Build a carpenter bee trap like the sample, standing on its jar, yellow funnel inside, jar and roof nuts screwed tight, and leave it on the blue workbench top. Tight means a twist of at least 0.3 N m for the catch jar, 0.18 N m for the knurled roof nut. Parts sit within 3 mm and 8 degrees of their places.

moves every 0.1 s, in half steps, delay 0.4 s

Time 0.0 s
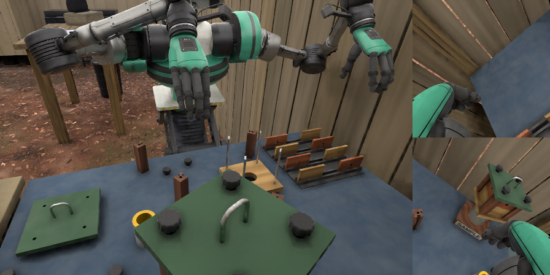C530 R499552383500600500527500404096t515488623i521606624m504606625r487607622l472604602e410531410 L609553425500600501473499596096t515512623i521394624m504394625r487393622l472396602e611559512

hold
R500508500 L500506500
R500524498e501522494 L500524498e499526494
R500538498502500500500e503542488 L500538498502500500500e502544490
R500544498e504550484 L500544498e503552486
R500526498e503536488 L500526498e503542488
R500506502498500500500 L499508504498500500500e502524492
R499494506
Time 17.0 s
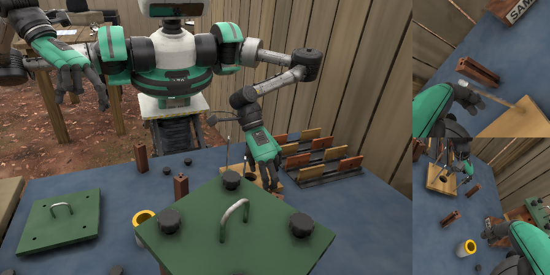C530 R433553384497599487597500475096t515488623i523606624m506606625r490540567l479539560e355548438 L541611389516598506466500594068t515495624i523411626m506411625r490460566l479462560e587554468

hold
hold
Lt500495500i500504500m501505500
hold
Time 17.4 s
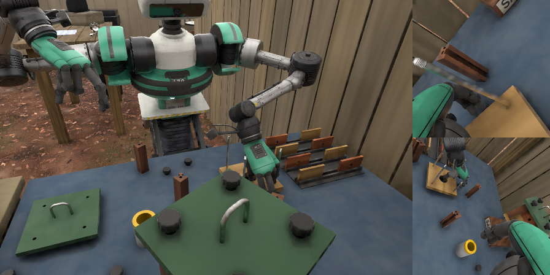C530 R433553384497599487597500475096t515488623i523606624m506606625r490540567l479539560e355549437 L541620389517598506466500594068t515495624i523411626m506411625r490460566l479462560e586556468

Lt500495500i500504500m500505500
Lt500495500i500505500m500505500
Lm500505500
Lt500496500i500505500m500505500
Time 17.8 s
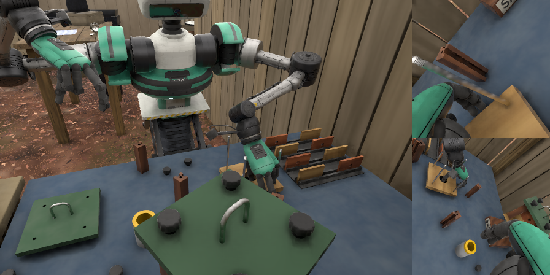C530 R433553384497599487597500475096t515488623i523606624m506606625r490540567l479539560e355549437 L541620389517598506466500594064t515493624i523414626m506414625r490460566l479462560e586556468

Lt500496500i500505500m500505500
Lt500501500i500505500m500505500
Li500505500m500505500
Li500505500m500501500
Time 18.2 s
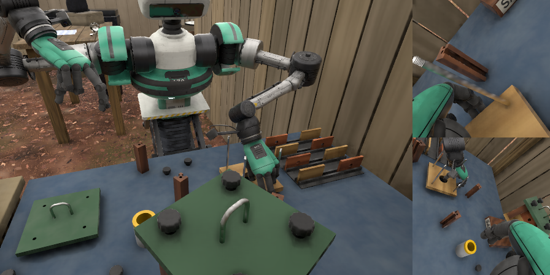C530 R433553384497599487597500475096t515488623i523606624m506606625r490540567l479539560e355549437 L541620389516598506466500594053t515487624i523419626m507420625r490460566l479462560e586556468

L500500500i500506500
Lt500487499i500505499m500506498r500500499l500499499
Lt501473495i499511497m499512496r500500497l501500497
Lt502464491i498516496m499516495l501500497
L500486500r500500497l501500497
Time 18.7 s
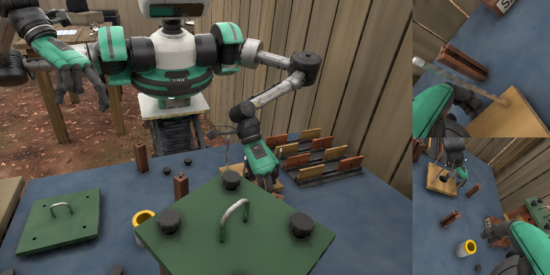C530 R433553384497599487597500475096t515488623i523606624m506606625r490540567l479539560e355549437 L541620389517598506466500594048t515488624i524426626m506425626r490460566l479462560e586556468

L500464500t502465490i498518495m500518494r500500497l501500497
L500438500
L500416500r500500497l500500498
L500406500e502460501
L500406500i499518496r500499497l500499498e500458500
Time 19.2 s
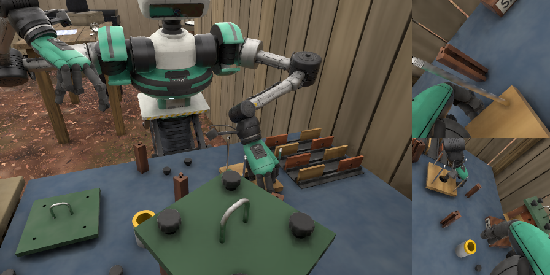C530 R433553384497599487597500475096t515488623i523606624m506606625r490540567l479539560e355549437 L541620389516598506466500594043t515485624i523427625m506427625r490460563l479461557e586556468

L497418501
L497436501
L500460500r500499499l500499499
L500482500
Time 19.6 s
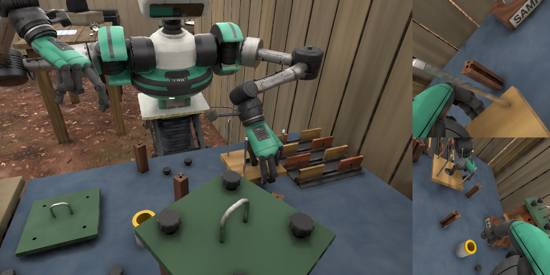C530 R433553384497599487597500475096t515488623i523606624m506606625r490540567l479539560e355549437 L541604389517598505466501594043t516485624i523427625m507427625r490460559l479461554e587550469

L500494500
Lr500499499l500499499
hold
L500498500502500501500 B502500500
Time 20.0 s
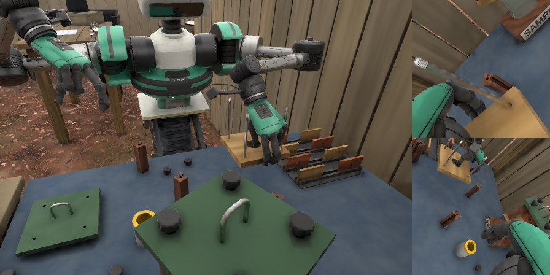C530 R433553384497599487597500475096t515488623i523606624m506606625r490540567l479539560e355548438 L541591389517598506466500594043t515485624i524427625m507427625r490459557l479460552e587545469

Lr499499499 B509500500
B519500500
B525501500
B527501500
B524501500
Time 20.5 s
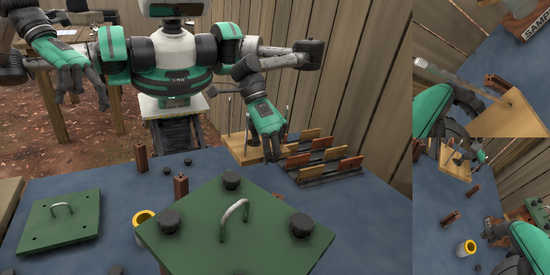C530 R433553384497599487597500475096t515488623i523606624m506606625r490540567l479539560e355548437 L541590389517598506466500594043t515485624i524427625m507427625r490458556l478458551e587545468

B516501500
hold
L497492509
hold
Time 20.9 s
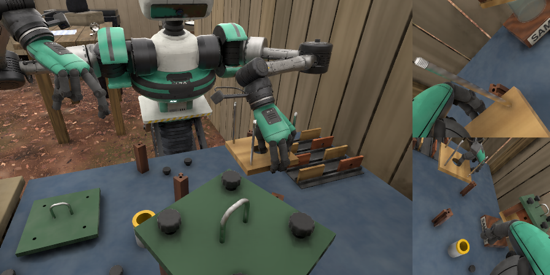C530 R437553374497599487597500475096t515488623i523606624m506606625r490540567l479539560e359548428 L544591379516598506466500594043t515485624i524427625m507427625r490457556l478458551e590545459

hold
hold
R503508473500510500500t500504501i500494501m500496500 L517488512502508501500
R503516453503522499500m500495500 L531472532500518500500
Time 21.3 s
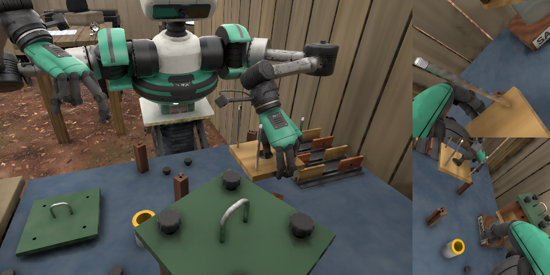C530 R438553371497599487597500475096t515488623i523606624m506606625r490540567l479539560e360548425 L546590376516598506466500594043t515485624i524427625m507427625r489457556l478458551e592545456

R506526432503532497500m500495500 L547462548499526502500
R507532416503538499500t500505501i500498500m500499500r500500499 L558458553499532502500
R507536405503542499500t500511502i500495501m500497500r500501498l500500499 L563454557501534503500
R508536401503542499500t500503501i500499500m500499500r500501500l501500500 L563454557502534501500t503464490m499517495
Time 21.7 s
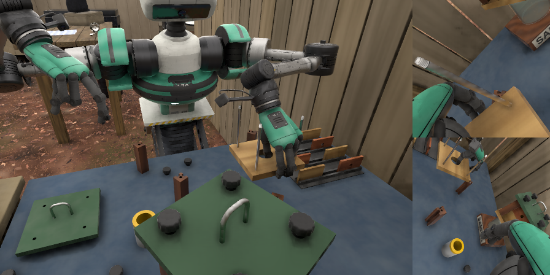C530 R438553368496599487596500472096t515489623i523604625m506605625r490540567l479539560e361549424 L547590376517598506468499595043t516485624i524427625m507427625r489457556l478458551e593545458

R506536401503544497500t500498500i501502500m500498500 L563452557502534501500
R506536403501544496500r500500501l500500501 L565452558501536503500
R506536403501544498500t500498499i500501500 L564452560501536503500
R508536403501544498500e550508460 L564454560502534501500
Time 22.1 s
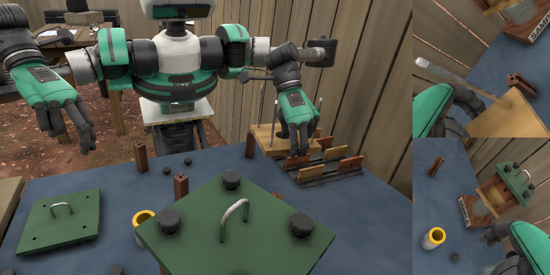C530 R439560352495599491586500448088t515496625i523598626m506601625r490540566l479539559e367554415 L558582387517599502490500599043t515485624i524427625m507427625r489457556l478458551e601545478

R508534401499542497500 L565454558502534501500
R506534401499542497500 L565452558502534501500
R506538403499544496500 L567452559502534501500
R506536403499544496500 L565454558503536503500
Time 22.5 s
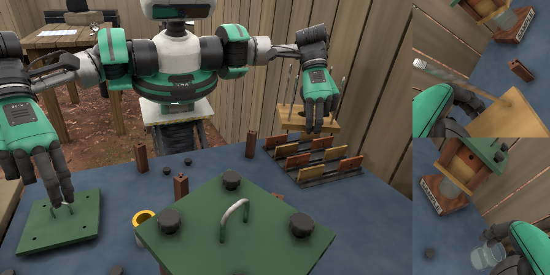C530 R440568331495600496565501424090t515494625i524600626m506599625r490540566l478539560e376559406 L572572399516599497516500599043t516485624i524427625m507427625r489457556l478458551e603545499

R506536403499544497500 L562456555503534503500
R506534403497544497500 L557458551504530501500
R505534411497540497500 L545468541504524499500
R506534422499536497500 L533476528502518501500
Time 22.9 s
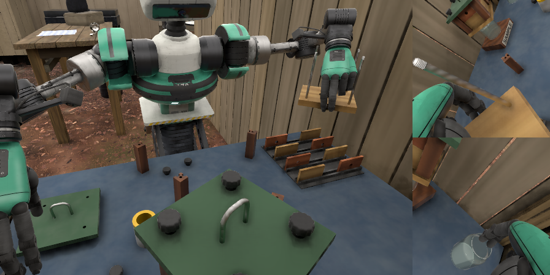C530 R442576310497600499538501408090t515494624i523599626m506599625r490540566l478539560e389560397 L586562411514599493540500592043t516485624i524427625m507427625r489457556l478458551e600546513

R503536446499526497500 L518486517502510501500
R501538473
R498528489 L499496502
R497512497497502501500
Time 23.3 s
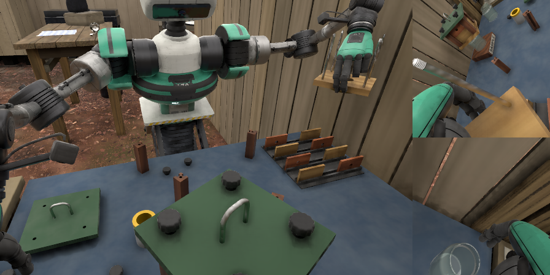C530 R443584290499600501509501400090t515494624i523599626m506599625r490540566l478539560e408557389 L598554422511599491559500580043t516485624i524427625m507427625r489457556l478458551e599546516

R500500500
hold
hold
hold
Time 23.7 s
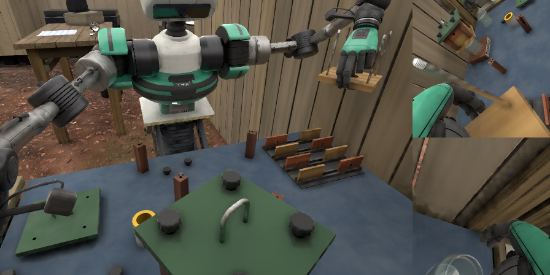C530 R443591283501600501497501400090t515494624i523599626m506599625r490540566l478539560e419554387 L600553424510599491563500578043t516485624i524427625m507427625r489457556l478458551e600545516

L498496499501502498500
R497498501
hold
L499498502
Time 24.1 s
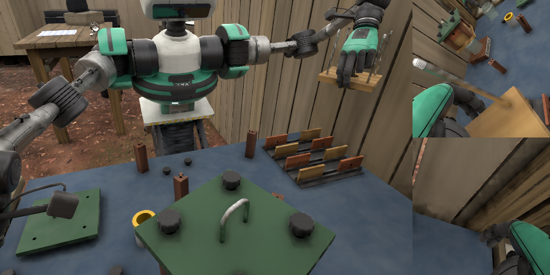C530 R444591283500600500496500400090t515494624i523599626m506599625r490540566l478539560e419555387 L600553424510599491563500578043t516485624i524427625m507427625r489457556l478458551e600545516

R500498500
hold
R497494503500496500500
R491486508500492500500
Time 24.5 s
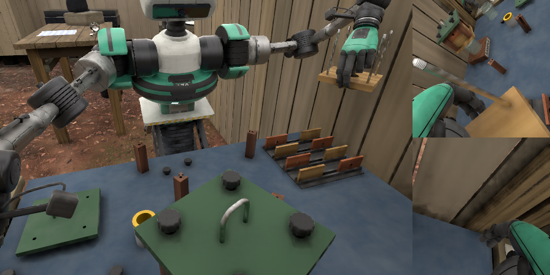C530 R443591283500600500496500400090t515494624i523599626m506599625r490540566l478539560e418555387 L600553423511599491564500577043t516485624i524427625m507427625r489457556l478458551e600545515

R480480516500484500500
R464480532500470500500
R452488543500462500500e410522522
R452494543501460498500e418518525
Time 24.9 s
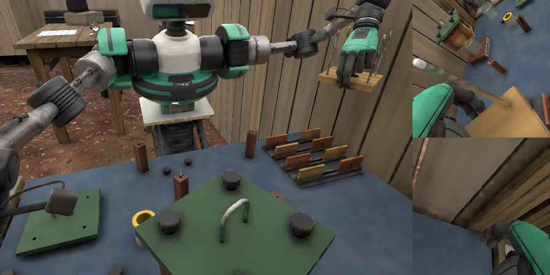C530 R443590283500600500498500400090t515494624i523599626m506599625r490540566l478539560e418555387 L600553423511599491564500577043t516485624i524427625m507427625r489457556l478458551e600545516

R463504534501468498500
R480520521501482498500
R493524508
R497516501
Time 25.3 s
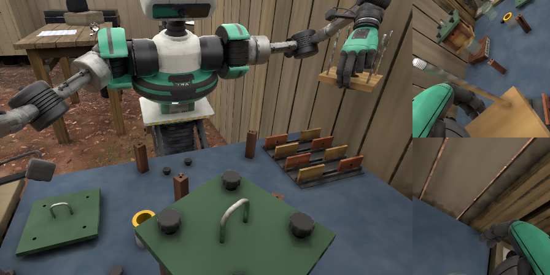C530 R435587290499600500520500402090t515494624i523599626m506599625r490540566l478539560e405558390 L600553423511599491564500577043t516485624i524427625m507427625r489457556l478458551e600545516

hold
hold
R501514504
R502528507
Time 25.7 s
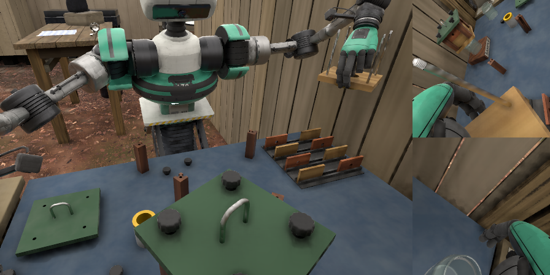C530 R432591294500600500531500405090t515494624i523599626m506599625r490540566l478539560e396562394 L600553423511599491563500577043t516485624i524427625m507427625r489457556l478458551e600546515

R500534506
R499530502
R499528502
R500524500
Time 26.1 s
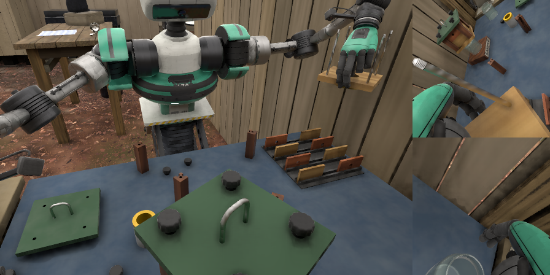C530 R432593294500600500531500405090t515494624i523599626m506599625r490540566l478539560e396562394 L600553423511599491563500577043t516485624i524427625m507427625r489457556l478458551e600546515

R498516499
hold
hold
R499498502
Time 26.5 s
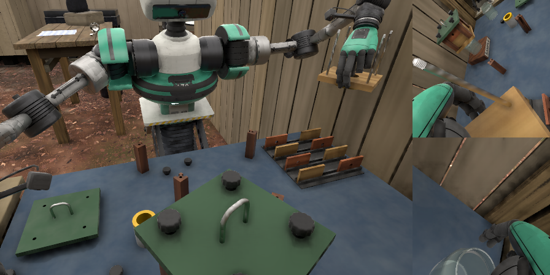C530 R432599295501600500531500405090t515494624i523599626m506599625r490540566l478539560e395566395 L600553423511599491563500577043t516485624i524427625m507427625r489457556l478458551e600546515

hold
Rt500503500i500498500m500497500
Rt500505500i500496500m500495500
Rt500505500i500496500m500495500
Rt500505500i500496500m500495500
Rt500505500i500496500m500495500
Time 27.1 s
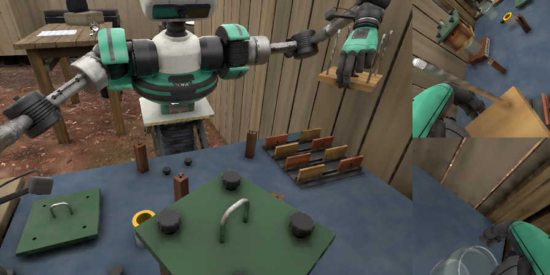C530 R432601295501600500531500405090t515494624i523599626m506599625r490540566l478539560e395566395 L600553423511599491563500577043t516485624i524427625m507427625r489457556l478458551e600546515

Rt500505500i500496500m500495500
Rt500505500i500496500m500495500
Rt500505500i500496500m501495500
Rt500505500i500496500m501495500
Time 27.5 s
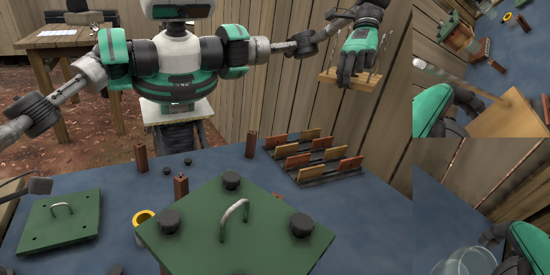C530 R432601295501600500531500405077t515501624i523593626m506593625r490540566l478539560e395566395 L600553423511599491563500577043t516485624i524427625m507427625r489457556l478458551e600546515

Rt500499500i500496500m500495500
Rt500499500i500496500m499500500
Ri500496500
Ri500496500m500501500
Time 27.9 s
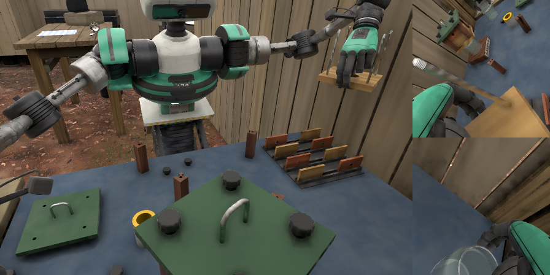C530 R432601295501600500531500405066t515506624i523588626m506586625r490540566l478539560e395566395 L600553423511599491563500577043t516485624i524427625m507427625r489457556l478458551e600546515

Rt500505500i500499500m501498500l501500499
Rt500514500i500495500m500493499r500500498l501500498
Rt501522498i499490499m500489498r500500497l501500497
R502496501t501524498i499488499m500489498r500500497
R509478505t501525498i499487499m500488498r500500497l501500497
R521460513m500487498r500500497
R547460529t502524497r500500497l500500498
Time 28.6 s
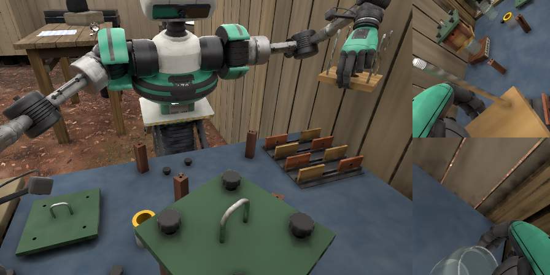C530 R432601294501600500531500405063t515506624i523584626m506584625r490540566l479539559e395566395 L600553423511599491563500577043t516485624i524427625m507427625r489457556l478458551e600546515

R573472546r500500497l500500498
R588480553
R589480554r500501497l500501498e510500497
R591482554502500501500e517498493 Lt504464490
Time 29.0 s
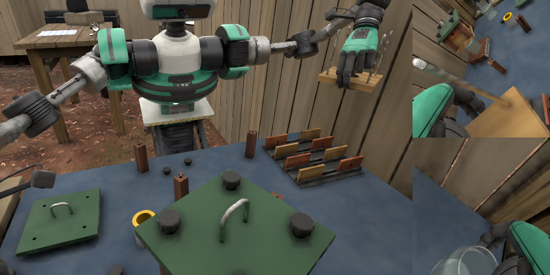C530 R434597296501600500531500405061t515508625i524583626m506583625r490540562l479540556e394566395 L600553423511599491563500577043t516485624i524427625m507427625r489457556l478458551e600546515

R591480556e524500491
R588482557r500501499l500501498e527502490
R588482557
R584486564
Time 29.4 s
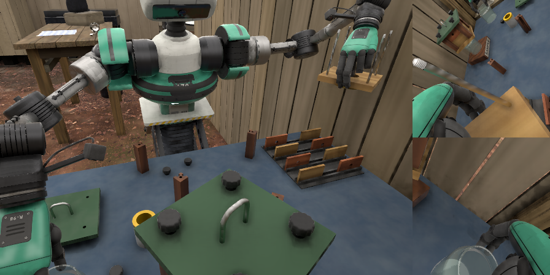C530 R451593306500600500531500405061t516508624i524583626m506583625r490540559l479540553e395567395 L600553423511599491563500577043t516485624i524427625m507427625r489457556l478458551e600546515

R580486569t501525497r500501499
R573490578
R567494582
R561496586
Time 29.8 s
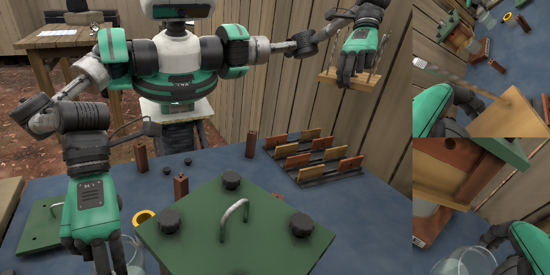C530 R471589317500600500531500405061t516508624i524583626m506583625r490541557l478541551e401567393 L600553423511599491563500577043t517485625i524427625m507428625r489457556l478458551e600546515

R556496591e525504496
R553498592e527502496 Lt501464490m499516495
R555498593
R555498593
